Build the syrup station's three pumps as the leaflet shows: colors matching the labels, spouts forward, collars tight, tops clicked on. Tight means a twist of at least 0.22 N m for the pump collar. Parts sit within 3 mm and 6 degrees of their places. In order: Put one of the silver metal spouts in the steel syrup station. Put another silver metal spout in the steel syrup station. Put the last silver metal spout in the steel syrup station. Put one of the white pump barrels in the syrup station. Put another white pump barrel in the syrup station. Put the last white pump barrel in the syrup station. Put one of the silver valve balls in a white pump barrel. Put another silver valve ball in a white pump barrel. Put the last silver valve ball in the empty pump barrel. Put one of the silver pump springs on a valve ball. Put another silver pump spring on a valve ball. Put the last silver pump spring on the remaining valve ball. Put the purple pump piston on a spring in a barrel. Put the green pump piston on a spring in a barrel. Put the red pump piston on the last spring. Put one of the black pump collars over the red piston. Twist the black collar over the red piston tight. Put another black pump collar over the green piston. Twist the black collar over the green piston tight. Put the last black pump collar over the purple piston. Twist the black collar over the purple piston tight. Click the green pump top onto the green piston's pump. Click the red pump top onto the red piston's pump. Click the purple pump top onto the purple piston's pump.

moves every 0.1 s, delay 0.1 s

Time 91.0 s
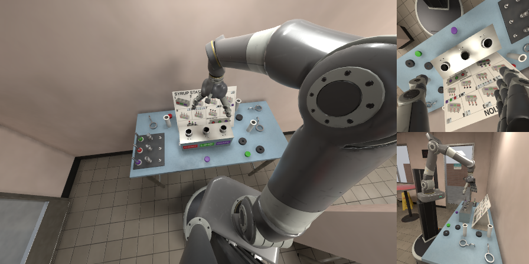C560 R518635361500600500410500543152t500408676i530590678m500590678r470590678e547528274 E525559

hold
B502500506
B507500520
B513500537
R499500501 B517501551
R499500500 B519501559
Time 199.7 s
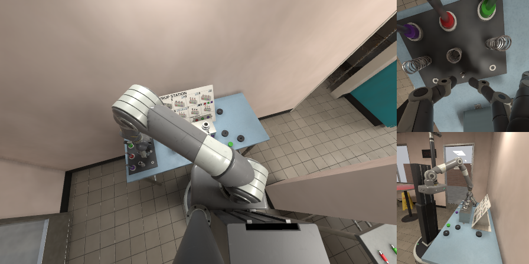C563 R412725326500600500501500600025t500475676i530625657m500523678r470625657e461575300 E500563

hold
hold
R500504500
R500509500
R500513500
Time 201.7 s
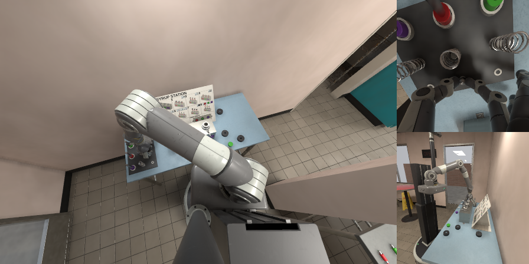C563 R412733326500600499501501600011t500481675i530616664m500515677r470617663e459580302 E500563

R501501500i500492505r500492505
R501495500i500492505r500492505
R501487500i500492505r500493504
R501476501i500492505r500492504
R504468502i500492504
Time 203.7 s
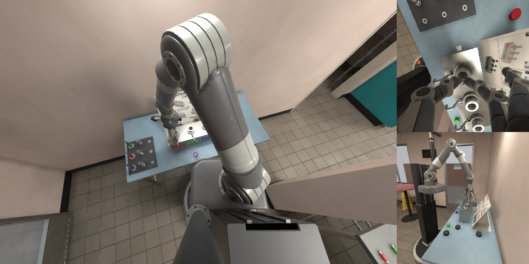C563 R461691346500600500502500600011t500481675i530595676m500515677r470595676e499541304 E500563

R500502500
hold
hold
R500499500t500505499m500493498
Rt500502499m500498499
R500499500t500499500m500501500
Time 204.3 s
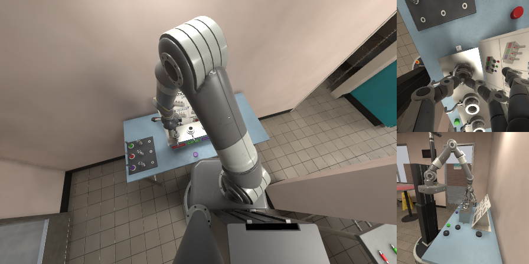C563 R461693346500600500503500600011t500481675i530595676m500515677r470595676e498542305 E500563

Rt500498500m500502500
Rt500496500m500503500
Rt500496500m500503500
Ri500514493m500505500r500513493
Ri500517491m500505500r500519489
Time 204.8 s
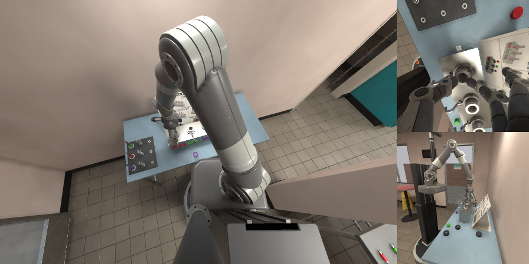C563 R461693346500600500503500600018t500477675i530595676m500519677r470595676e498542305 E500563

Rt500498501i500517490r500523485
Ri500516489r500516489
Ri500514489m500501501r500512491
Ri500511492
Ri500506495r500504497
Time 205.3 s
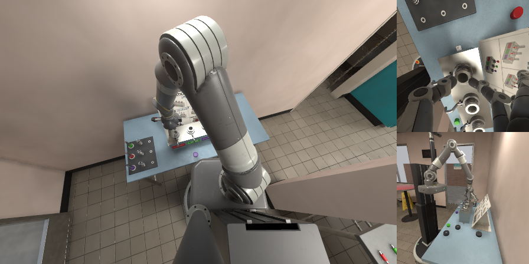C563 R461693346500600500503500600025t500475676i530620661m500523678r470622659e498542305 E500563

R500498500
R498494500
R492490499t500495500m500505500
R479493498t500493500m500507500r500502498
R465501497501500500500
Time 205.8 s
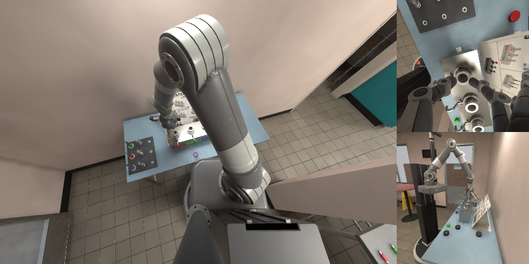C563 R458690346500600500503500600029t500473676i530624657m500525678r470623659e498541304 E500563

R451510497
R442516496
R440520495501500500500
R441522496
R441523496502500501500
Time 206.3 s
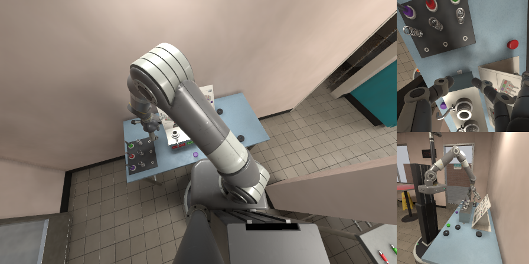C563 R429697344501600501503499600039t500468676i530624657m500530678r470623659e482552303 E500563

R442524496
R445523496
R450521497501501501500
R459517498
R468512498
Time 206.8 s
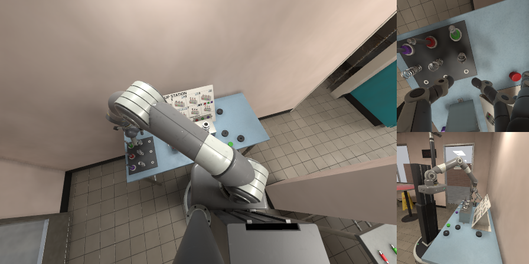C563 R399710342501600502504498600039t500468676i530624657m500530678r470623659e463573302 E500563

R479508499
R488505499501500501500
R495502500
hold
R500499501
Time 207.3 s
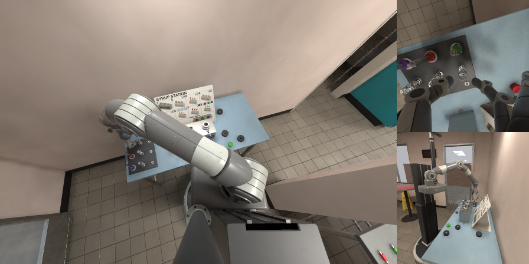C563 R390713341501600503504497600039t500468676i530624657m500530678r470623659e457583301 E500563

hold
R500500500
R501504500
R501509501
R500514501
R500516501
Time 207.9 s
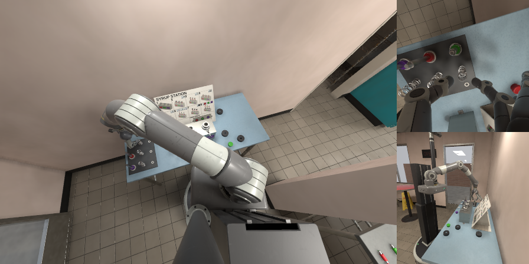C563 R390715342500600503504497600039t500468676i530624657m500530678r470623659e457584301 E500563

R501513500
R501508500t500506500m500494500r500502498
R500504500
R500502500m500494500
Rt500506500m500494500
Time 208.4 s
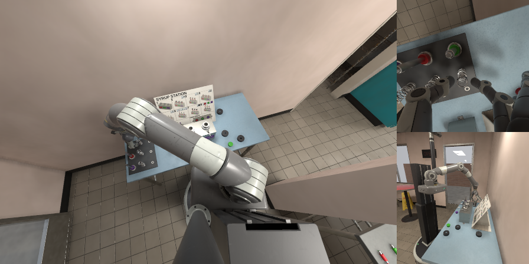C563 R390721342501600503504497600032t500471676i530624657m500527678r470622659e456588302 E500563

Rt500505500m500494500
Rt500505500m500494500
Rt500501500m500498500
Rt500509496i500497503m500485494r500501499
Rt500517493i500493506m500473488r500497502
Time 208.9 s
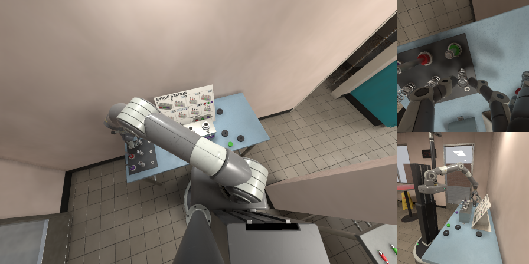C563 R390721342500600503504497600022t500476676i530624657m500521679r470622660e456588302 E500563

Rt500523490m500465482r500494505
Ri500492506m500467483r500492506
Rt500522491i500492506m500466483r500494504
Ri500492506r500495503
R500498500i500492505r500499501
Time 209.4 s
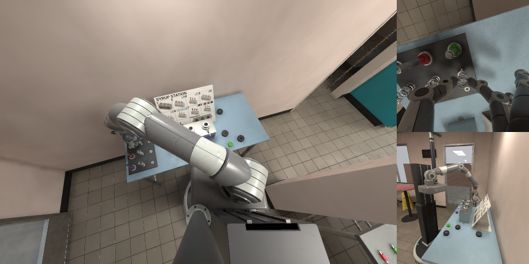C563 R391722342500600503504497600018t500478675i530614666m500519678r470608670e456588302 E500563

R500492500i500492505r500502499
R500485500i500492505
R501478500i500492505
R502472500
R506461501500500501500
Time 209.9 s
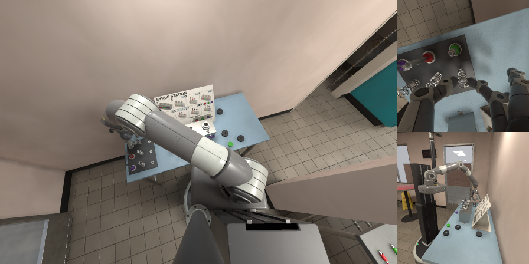C563 R391714342500600504503496600018t500478675i530602673m500519678r470608670e457584301 E500563

R514453502500500502500
R528450504500500502500e530452501
R540454506500500502500e537450502
R549461509500501503500e541453500
R556469509499501503500e543458500
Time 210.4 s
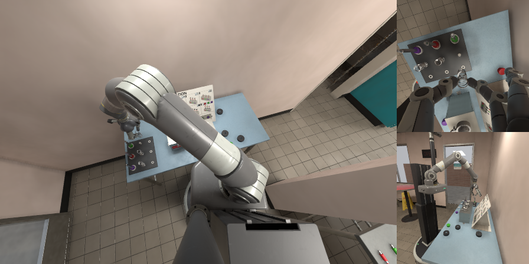C563 R404689344495600505504496600018t500478675i530600675m500519678r470608670e471561300 E500563

R560476509499500503500
R562482510499500503500
R563487510499501503500
R563489510500501503500
R563491510500501503500
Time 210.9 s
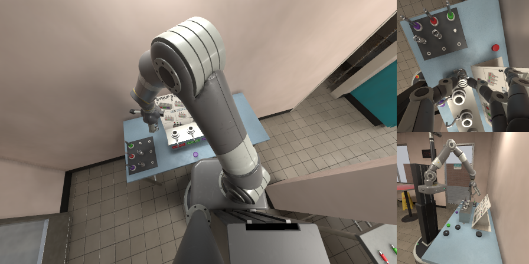C563 R438678349488599505505496600018t500478675i530600675m500519678r470608670e496540300 E500563

R563492510499501504500
R563494510499500504500
R564494511500500503500
R564494510500501503500
R564495510499501503500
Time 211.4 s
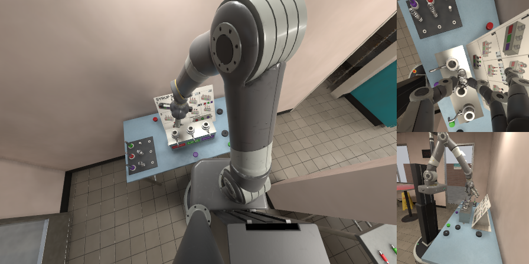C563 R473674355480598505506496600018t500478675i530600675m500519678r470608670e520531299 E500563

R563498510499500503500
R562500511500500503500
R560502510500501503500
R554506508
R542513507500500501500
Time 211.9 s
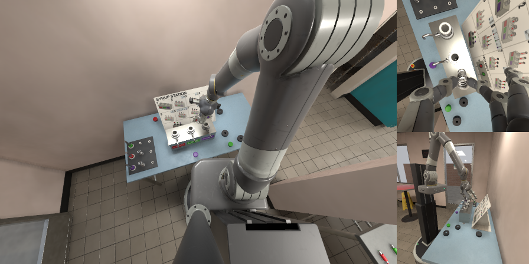C563 R507673360474596505508497600018t500478675i530600675m500519678r470608670e537528297 E500563

R528517505
R514516502
R504511500
R500505500
hold
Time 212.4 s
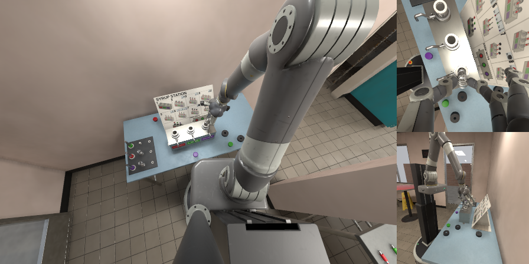C563 R518681361473596505508497600018t500478675i530600675m500519678r470608670e544531304 E500563

hold
R500501500
R499503500
R499504500500500501500
R499504500
R500504500
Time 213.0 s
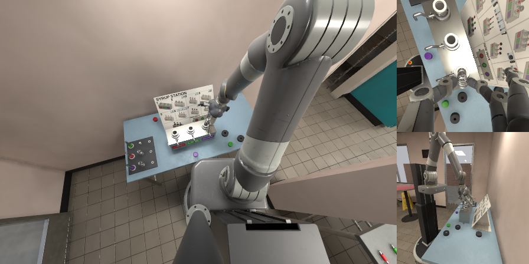C563 R518682362472596505508497600018t500478675i530600675m500519678r470608670e544532306 E500563

R501503500
R503501500
R502501500500500498500
R497502500500500493500
R493501500500500490500
